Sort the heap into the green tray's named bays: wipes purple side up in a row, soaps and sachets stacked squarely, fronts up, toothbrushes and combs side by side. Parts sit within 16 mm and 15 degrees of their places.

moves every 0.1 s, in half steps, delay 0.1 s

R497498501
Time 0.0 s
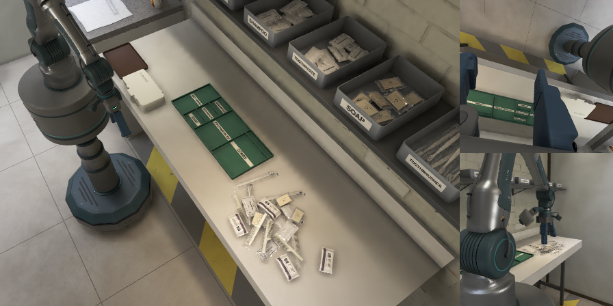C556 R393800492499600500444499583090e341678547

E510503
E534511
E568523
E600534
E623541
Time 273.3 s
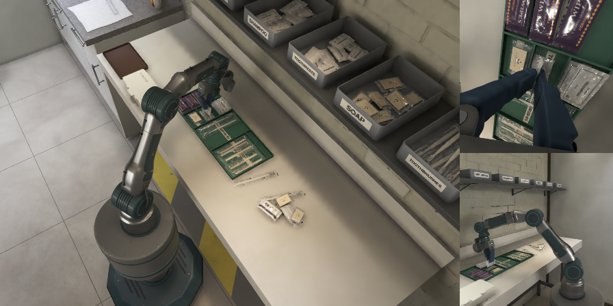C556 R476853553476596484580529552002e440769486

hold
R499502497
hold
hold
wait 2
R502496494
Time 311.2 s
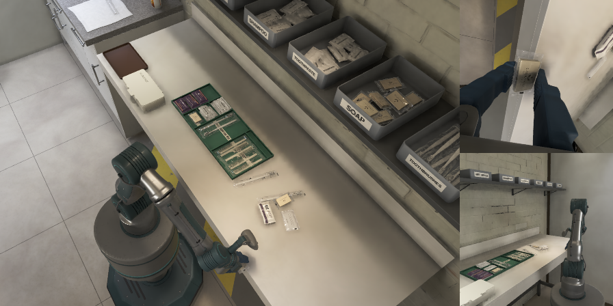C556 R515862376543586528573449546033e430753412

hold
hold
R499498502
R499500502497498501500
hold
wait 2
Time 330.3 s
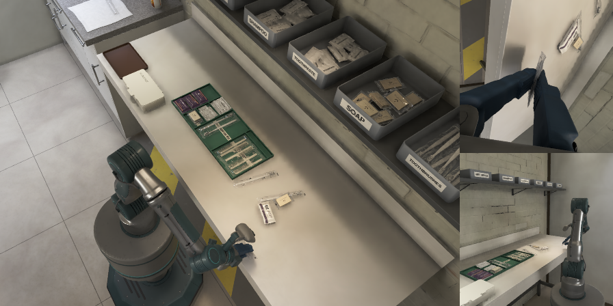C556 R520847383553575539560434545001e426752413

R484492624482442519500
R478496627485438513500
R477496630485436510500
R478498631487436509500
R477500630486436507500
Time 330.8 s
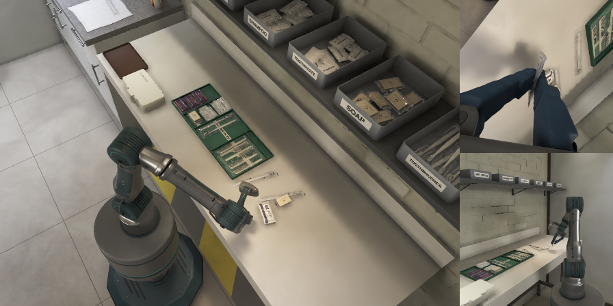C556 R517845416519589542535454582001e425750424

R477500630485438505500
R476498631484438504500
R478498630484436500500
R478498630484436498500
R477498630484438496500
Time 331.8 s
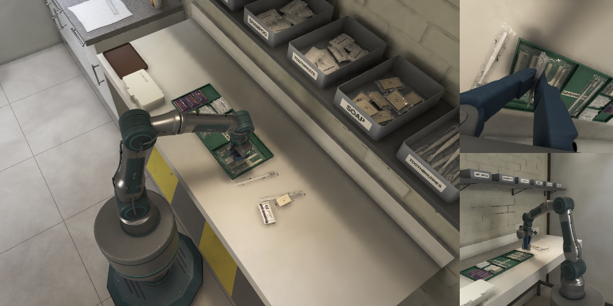C556 R508844482491599510435487575001e428750442

R477500629490438487500
R477500627493438485500
R479500626495438484500
R478500627496436484500
R480500626498436484500
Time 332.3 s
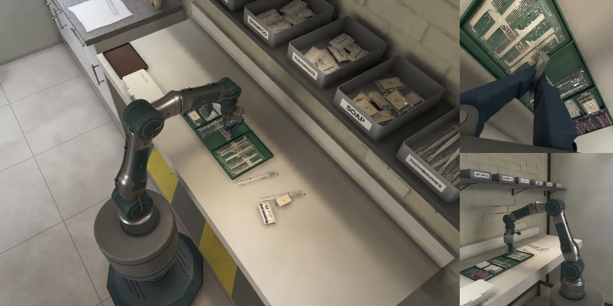C556 R503844515504600498404504529001e431753455

R479500626500438482500
R479500625502438482500
R479500624504438482500
R482502621506438483500
R484506611507444485500
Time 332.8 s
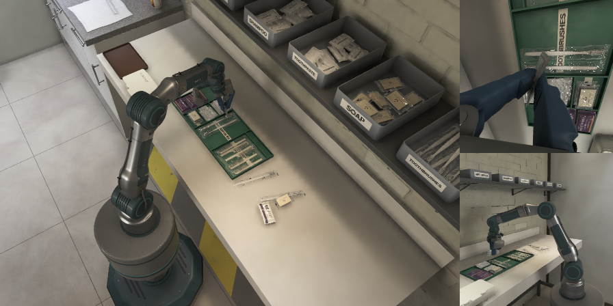C556 R498844549520598505406521474001e431757469

R487512595508452488500
R491530559506468492500
R496544525504484497500
R501544503
R502530497
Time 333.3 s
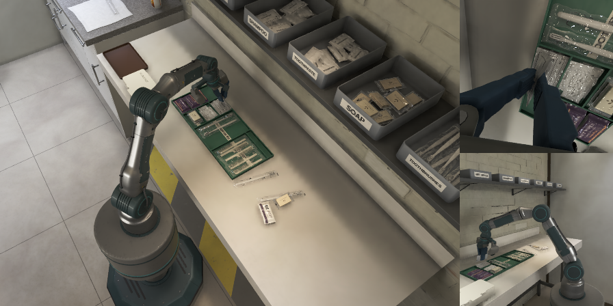C556 R496850567525596515419529448001e432761478

R498514496
R498502496
R499498497
hold
hold
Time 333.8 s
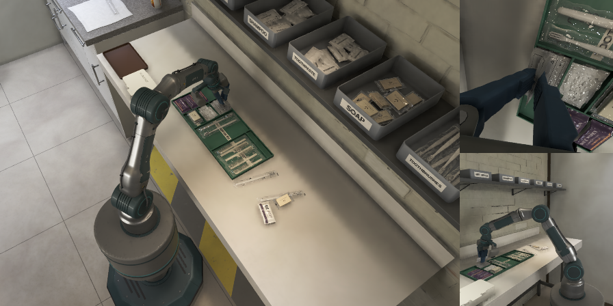C556 R496853567524596515419529449001e433762479

hold
R500496496
R502496494
hold
hold
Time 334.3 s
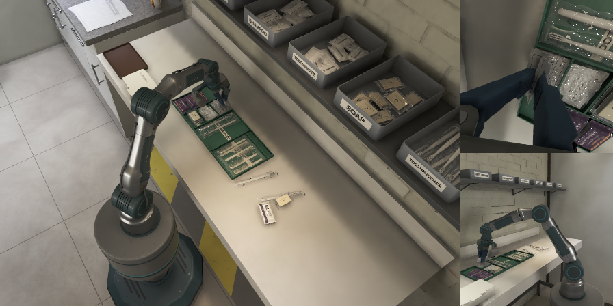C556 R496853566524596515419529449001e433762478

hold
R499498497500500500503
hold
hold
hold
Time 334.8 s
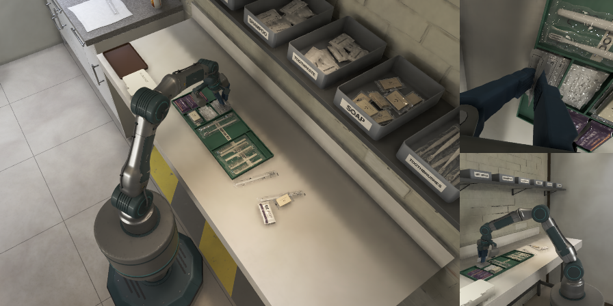C556 R496854566524596515419529448008e433762478

R498496496501500498538
hold
R499496497
hold
R498500496
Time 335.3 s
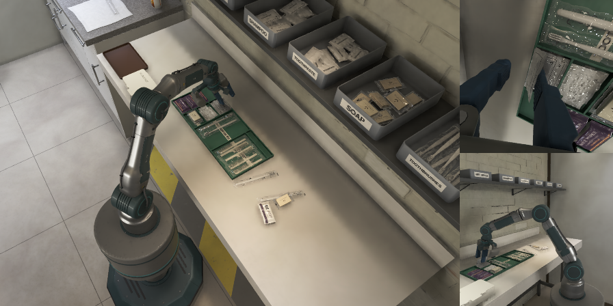C556 R496853566525596516419529449046e432762478

R488502490
R478506483499500502500
R472506480498498503500
R471504479496498507500
R470500480493500510500
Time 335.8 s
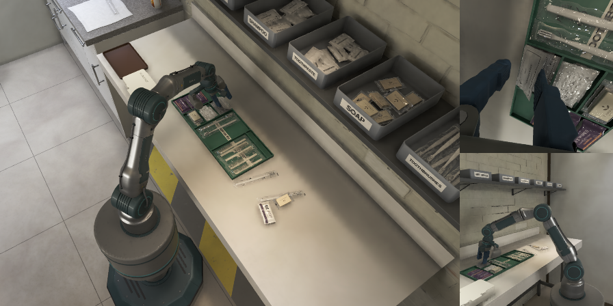C556 R492855563523596515419528448046e431760476

R472498481492500512500
R476488482492500512500
R484474487495500511500
R504452501492500512500
R526438515490500515500
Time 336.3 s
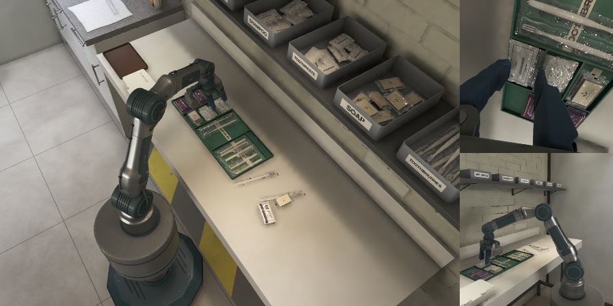C556 R486852560514599509417517446046e430759475

R542440523487500520500
R544452524487500520500
R529474514491500513500
hold
hold
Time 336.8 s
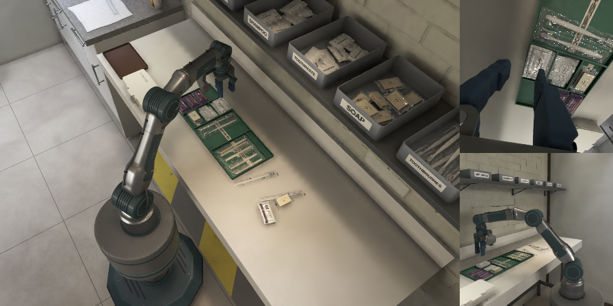C556 R495841565500600499416500446046e441769486

hold
R514496468500510500511
R531496434500522500500
R546492402502532501500
R552492389502538501500
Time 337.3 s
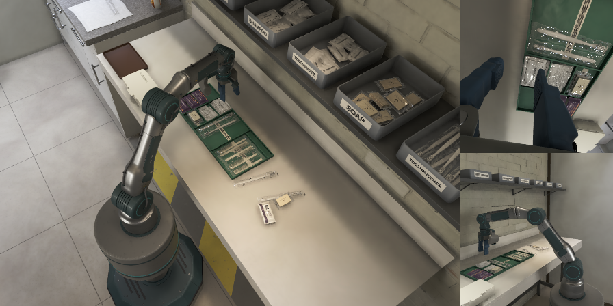C556 R499841556500600500411500455057e441767482

R555492384500540500500
R555492384498540499500
R556494383498540499500
R555494383498540500500
R554492383498540498500
